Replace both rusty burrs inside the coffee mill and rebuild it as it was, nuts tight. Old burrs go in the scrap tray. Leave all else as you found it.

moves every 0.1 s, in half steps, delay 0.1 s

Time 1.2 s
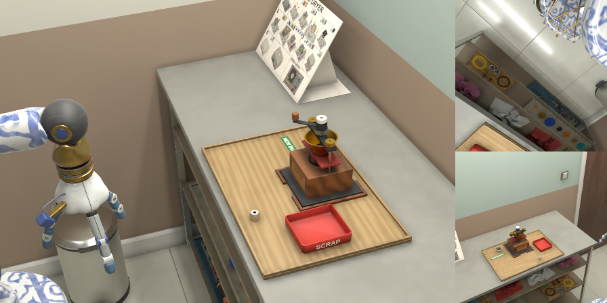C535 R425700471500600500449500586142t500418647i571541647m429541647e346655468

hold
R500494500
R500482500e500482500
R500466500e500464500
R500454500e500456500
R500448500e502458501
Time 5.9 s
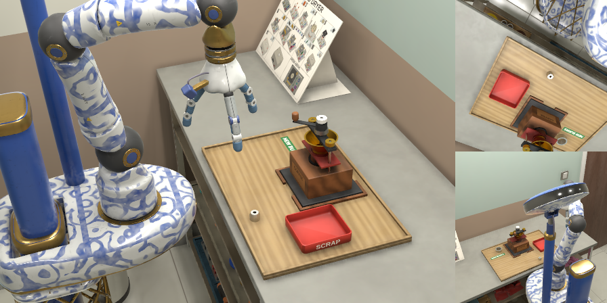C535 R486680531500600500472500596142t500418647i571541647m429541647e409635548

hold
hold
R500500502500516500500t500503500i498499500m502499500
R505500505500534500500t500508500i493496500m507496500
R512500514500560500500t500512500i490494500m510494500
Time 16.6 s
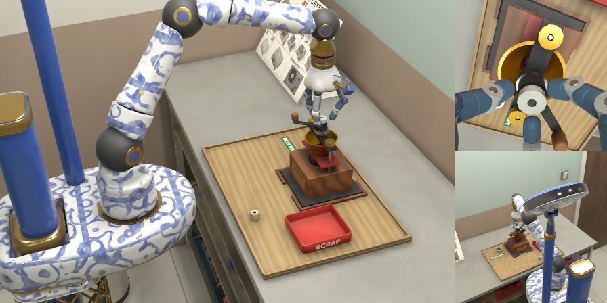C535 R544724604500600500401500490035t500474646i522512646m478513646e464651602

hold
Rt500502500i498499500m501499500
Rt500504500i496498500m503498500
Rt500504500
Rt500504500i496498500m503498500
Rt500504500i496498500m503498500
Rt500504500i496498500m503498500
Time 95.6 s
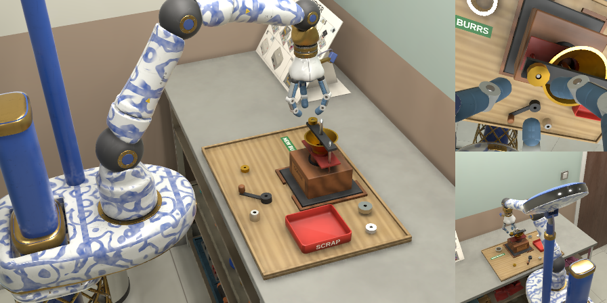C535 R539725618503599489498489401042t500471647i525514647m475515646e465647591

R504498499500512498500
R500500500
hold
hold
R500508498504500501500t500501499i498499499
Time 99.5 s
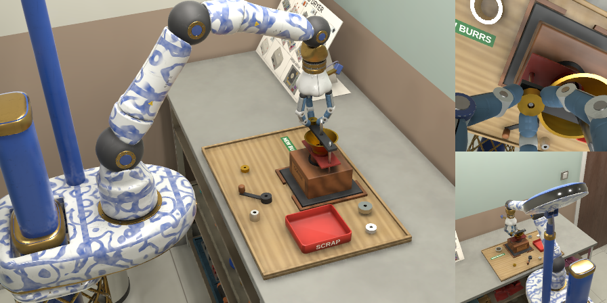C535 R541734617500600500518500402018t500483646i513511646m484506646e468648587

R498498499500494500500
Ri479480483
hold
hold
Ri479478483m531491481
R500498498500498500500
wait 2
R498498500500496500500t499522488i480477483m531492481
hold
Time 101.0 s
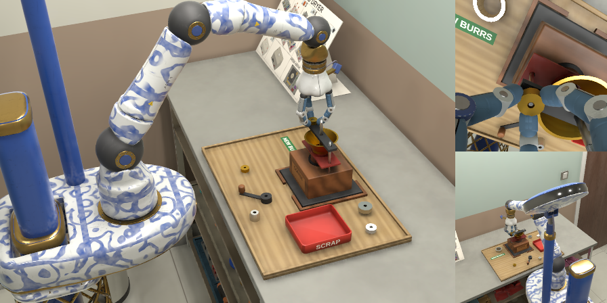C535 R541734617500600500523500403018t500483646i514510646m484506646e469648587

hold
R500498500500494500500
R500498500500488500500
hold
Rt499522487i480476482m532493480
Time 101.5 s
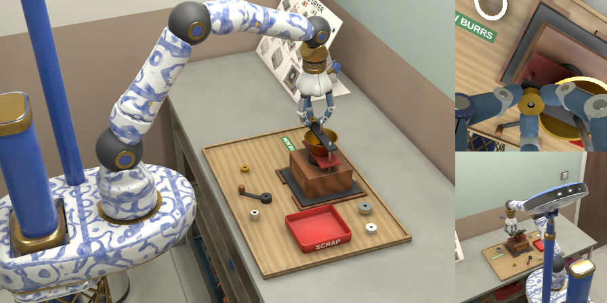C535 R541734617500600500528500404018t500483646i514509646m484507646e469648587

hold
hold
Rt499522488m530491481
Rt499517491i481486487m521490487
Rt500506498i491499497m504494498
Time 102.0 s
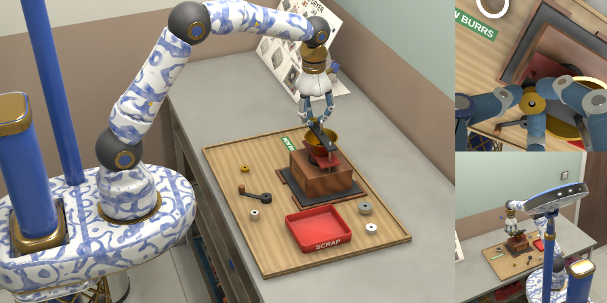C535 R540734617499600500528501404019t500485646i519495644m493516644e469648587

R508494498500500498500t500497501i502511504m495497502
R507494496498504499500t500496501i509514507m495497501
R503494497496512499500t500496500i509513506m496498500
R500490498493530498500t500497500i507511505m497498499
R498484500488552495500t500494499i507509502m493500499
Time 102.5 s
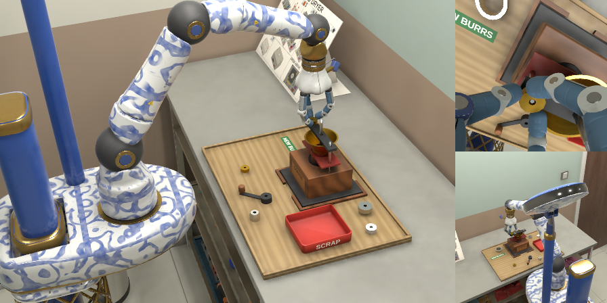C535 R541732617501600498522498402023t500480647i519500645m486514647e468648588

R499484502488572493500t500494500i503511501m493499500
R499492502489588490500t500496500i501509500e493504522
R499506502493594489500i499506501m497499501
R500516500499590490500
R500518500502570491500
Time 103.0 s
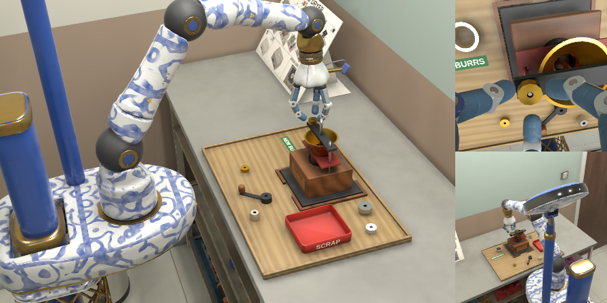C535 R540731617503599489449492415034t500475646i522512646m479513646e466649594

R500514500501544496500
R500508500500522498500
hold
hold
hold
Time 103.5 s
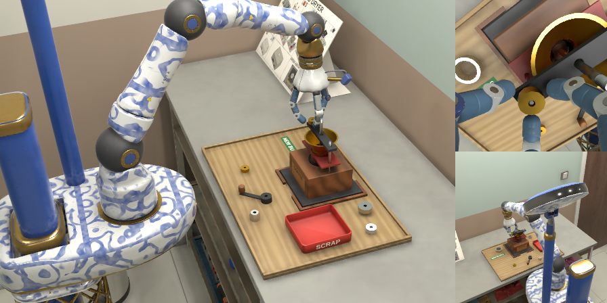C535 R540733617503599488426495433034t500475646i522512647m479513647e466649596

Rt500504500i495497500m504497500
hold
Rt500504501i495497500m505497500
Rt500504500i494497499m505497499
Rt500505500i497499500m505497500
Rt500506500i499500500m502499500
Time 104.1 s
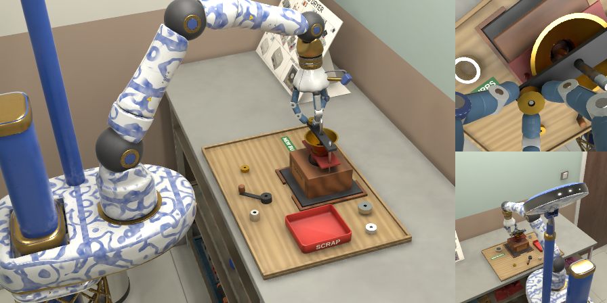C535 R540733617503599488426495433022t500481647i517510648m484509647e466649596

Rt500506498i491495496m507496497
Rt500510495i485491492m513492492
R500500498500494500500t500511494i483490490m515491491
R500500500500486502500
R500498500499478502500i485491491
R500498500499474502500
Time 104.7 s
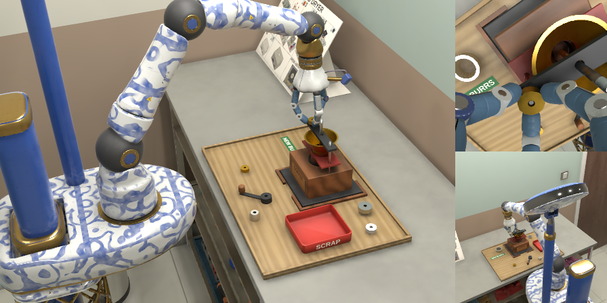C535 R540734617503599488431494428020t500482647i515510647m485508646e466649595

R500498500499472502500i486490492m514493493
R500498500499470504500
R498498500499468504500
R498498500499468504500i487489492m515495492
R498498500499454504500
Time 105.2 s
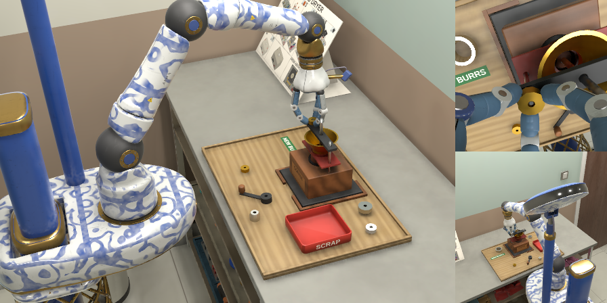C535 R540733617503599488455491411020t500482647i515510647m485508646e466649594

R498498500498428507500t500512494i485488491m517494491
R498498500496410509500t500513493i483487489m519492489
R500498500497400511500t500512494i484488490m517493491
R500498500497394513500t500513494i482487489m519492489
R500498500497394513500t500514493i480486487m521490487
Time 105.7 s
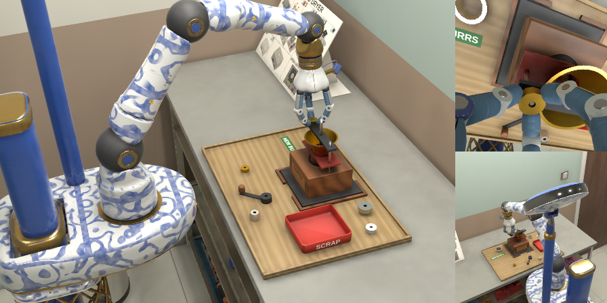C535 R540733617504599488530488405019t500483646i515509647m485509646e468649590

R498498500497394513500
R498498500497394511500
R498498500497394511500i481486488e511502479
R498498500497394511500
R498498500497394513500
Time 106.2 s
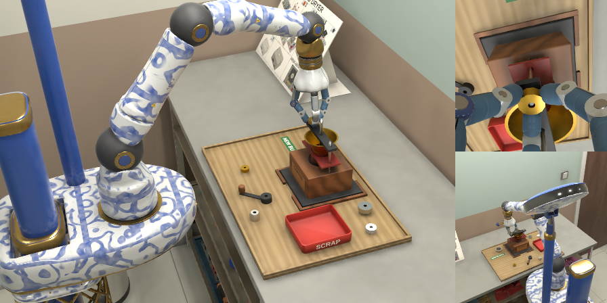C535 R541733617504599489597493476019t500483646i515509646m485509646e470649585

R498498500495394514500
R498498500495394512500
R498498500497394511500
R498498499497394513500
R498498499495394512500i482487489
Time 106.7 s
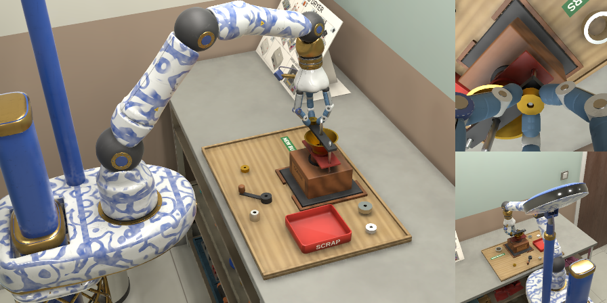C535 R541733617504599489572505570019t500482646i514509646m485509646e473650581

R498498499495394512500
R498498499497396511500e515508478
R498498499497396513500
R498498499495394512500
R498498499495394512500
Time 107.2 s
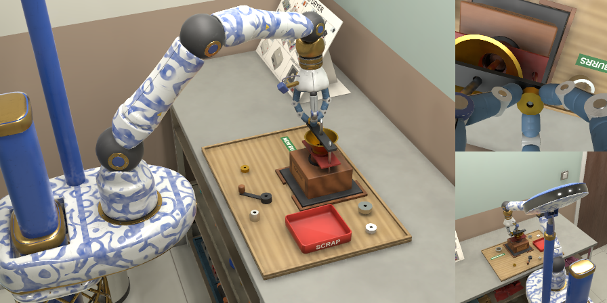C535 R541733617503599489479512597019t500482646i515508646m485508646e476652575

R498498499497392511500
R498498499497394511500
R498498499497394511500
R500498498495394512500
R500498498495394512500t500516492i481489489m520492489
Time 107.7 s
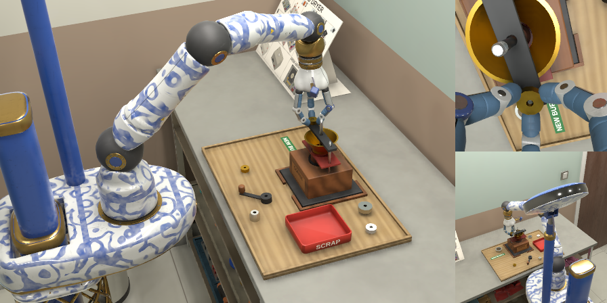C535 R540733617504599489406507532019t500482646i515508646m486508645e480655571

R500498498497396511500e517516477
R500498498499402511500
R500498498498420509500
R500498498498444507500
R500498498499468502500
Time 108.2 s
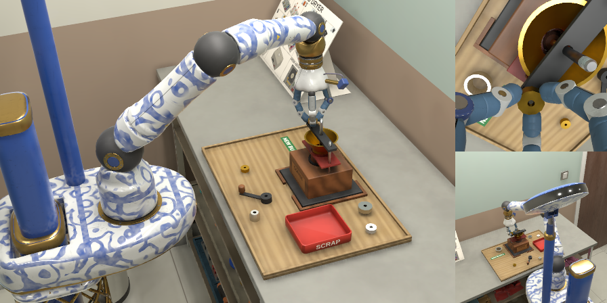C535 R540733617504599489414497449019t500482646i516508647m486509645e483658566

Rt500513494i482489489m517492491
R498498499500498500500t500515493i480488487m519490489
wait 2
R500496498t500508496i489494494m510495495
Rt500500499i500500501m501500500
R500494498498506500500t500499500i501500500m499501500
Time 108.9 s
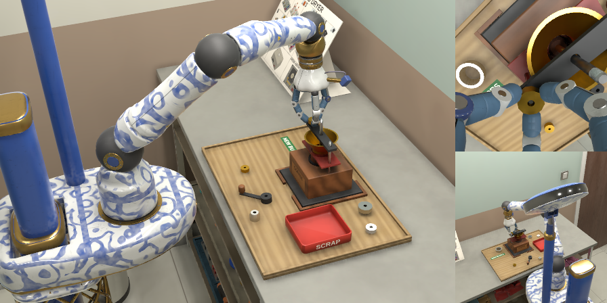C535 R540733617504599489419496441020t500481646i516509647m485509646e483658566

R500490500500516498500t500499500i502501500m499501500
R500484500501538496500t500499500i502501499m499501499
R498480500502562493500t500498499i502502499m499501499
R500482502502584491500t500495500i505503500m495502500
R500486502503600489500t500496500i504503500
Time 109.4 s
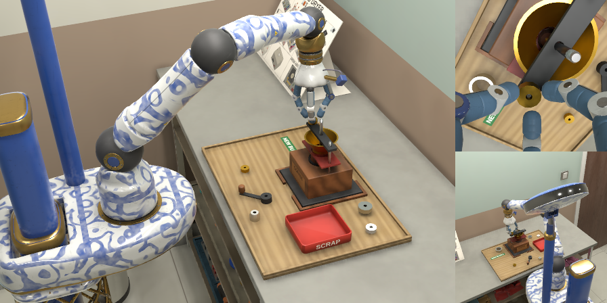C535 R540729617503599488401501483027t500478646i519510647m483511646e481656569

R499494502503608489500
R498498500503608489500i501501500e489490515
R500498500503608489500
R500500500503608489500
R500500500503608489500
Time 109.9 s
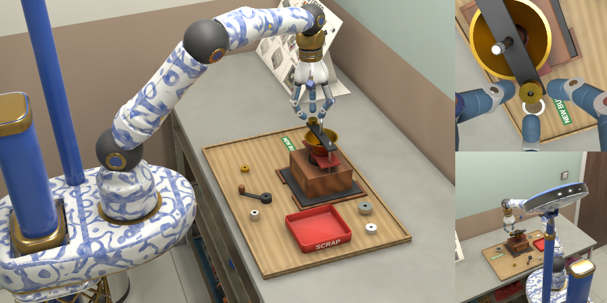C535 R540728617504599489435511576033t500475646i522512647m479512646e477652573

R500498500501608489500
R500498500503606489500
R500500500503608487500
R500500500503608489500
R500500500503608489500
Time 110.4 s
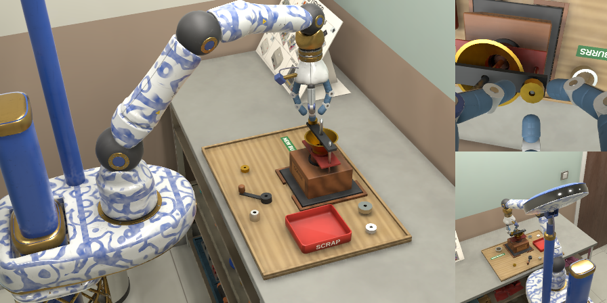C535 R540728617503599489532510594033t500475646i522512647m479512646e473650579

R500498500503608489500
R500498500503608489500e492496510
R500500500503606489500
R501500498503608487500
R500500500503608487500
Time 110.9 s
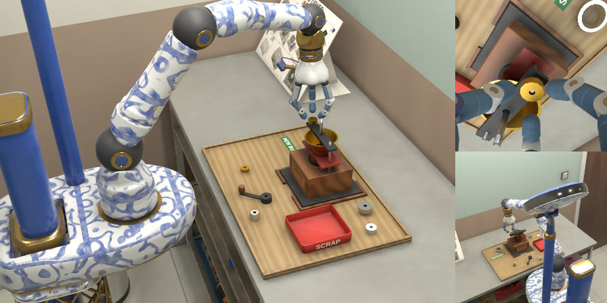C535 R540728617504599488598499521033t500475646i522512647m479512646e471649583

R498500500503608489500
R500498500503608489500
R500498500503608489500
R500500500503608487500
R500500500503608487500
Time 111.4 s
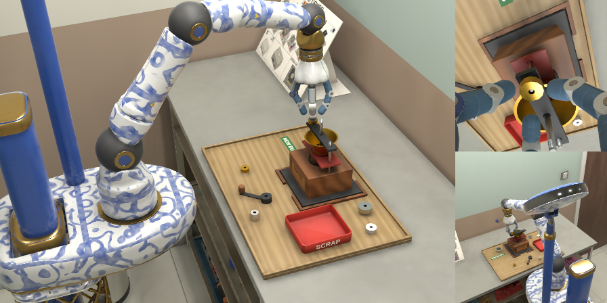C535 R540728617503599488567489427033t500475646i522512647m479512646e468648588

R500498500503608487500
R500498500503608489500e494500510
R500500500503608489500
R500500498503606487500
R498502500503606487500
